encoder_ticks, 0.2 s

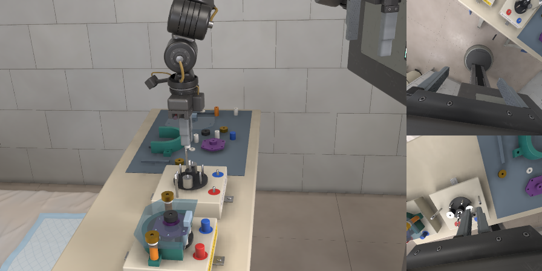R joints 105 9 -120 87 -63 16 11, 561 -109 134, 0 0 -100, -40 -92 0, 13. L joints 143 27 -83 144 -59 51 -135, 255 142 403, 0 0 -100, 0 -100 0, 110. Torso joints 828. Base. Camera 684 932 623, -14 -90 -42, -98 18 -4
3245,2151,679,3042,1332,2232,2179,13,3680,2355,1107,3685,1372,2626,512,110,828,0,0,2048

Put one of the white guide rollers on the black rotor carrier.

3229,2114,663,2980,1345,2244,2120,0,3680,2355,1106,3685,1371,2626,511,110,828,0,0,2048
